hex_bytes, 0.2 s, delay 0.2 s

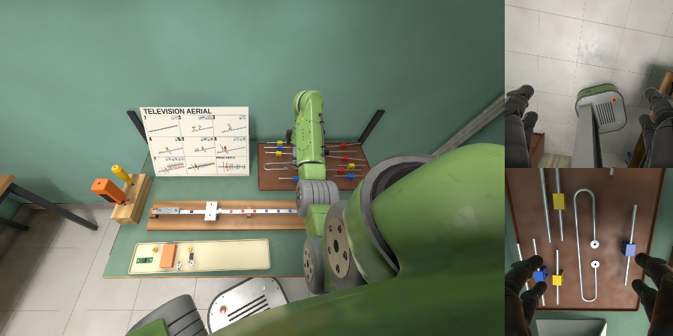R 181 649 529, 1 100 1, 4 1 -100, 110, tips 19 -63 147, 18 64 147, -18 64 147, -18 -64 147. L -485 619 -311, 0 100 0, -15 0 99, 126, tips 18 74 147, 18 -74 147, -18 -74 147, -18 74 147. Base. Head -25 55. Camera 753, 0 82 57, 100 0 0

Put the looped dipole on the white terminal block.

7F98028767FA7E57E352E80082C8038007A080580079E805800856806800800800800800800000800800800800800800800800800800800800800800800800800
